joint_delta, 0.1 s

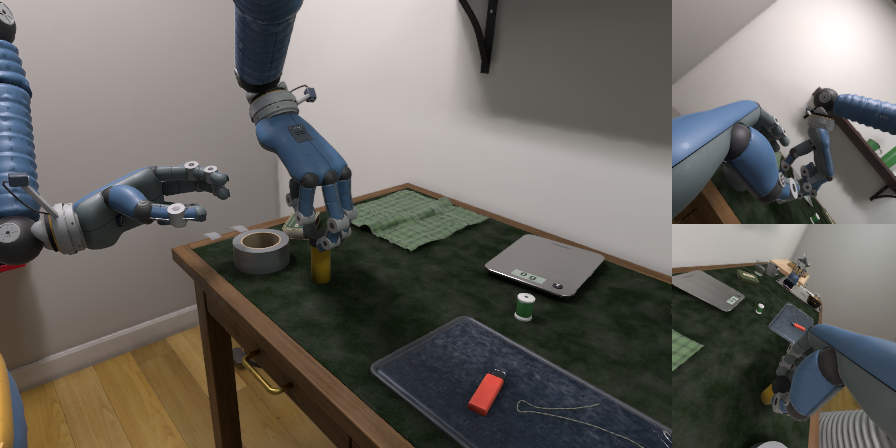R joints 93 -14 51 49 105 97 -24, 707 -14 102, 0 0 -100, -17 -99 0, 37, tips 29 43 198, 42 106 200, 11 105 199, -19 69 90. L joints 81 34 27 118 -57 96 41, 562 125 174, 51 -86 -2, -85 -50 -14, 75, tips 27 -24 198, 42 -125 200, 12 -126 199, -18 -65 106. Torso joints 341. Camera 94 -585 482, 69 60 -40, 65 -76 0

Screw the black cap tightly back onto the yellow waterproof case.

R504502500508497497495516t499489500i499511500m500513500r500498506 L500500500500500500500501t499500500i500500500m500500500r500500500
